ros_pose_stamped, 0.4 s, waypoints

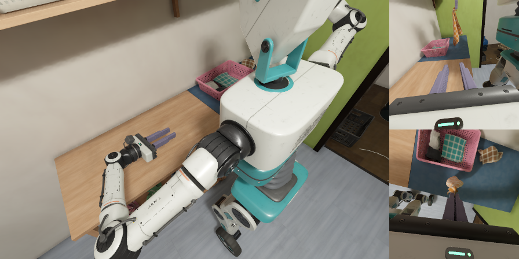R 356 -484 377, 15 -4 -99, 5 -100 5, 2. L 377 208 177, 7 -97 -24, -100 -8 0, 33. Base. Camera -118 419 773, 54 -38 -75, -66 -75 -9
right_pose: {position: {x: 0.3561, y: -0.4838, z: 0.3774}, orientation: {x: 0.997, y: 0.025, z: 0.073, w: 0.023}}
right_gripper: {position: 0.0021}
left_pose: {position: {x: 0.3766, y: 0.2081, z: 0.1774}, orientation: {x: 0.577, y: -0.535, z: 0.453, w: 0.419}}
left_gripper: {position: 0.0328}
base: {forward: 0.0000, left: 0.0000, turn_left: 0.000}

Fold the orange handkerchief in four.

right_pose: {position: {x: 0.3560, y: -0.4820, z: 0.3775}, orientation: {x: 0.997, y: 0.025, z: 0.071, w: 0.019}}
right_gripper: {position: 0.0000}
left_pose: {position: {x: 0.3768, y: 0.2079, z: 0.1775}, orientation: {x: 0.577, y: -0.535, z: 0.453, w: 0.419}}
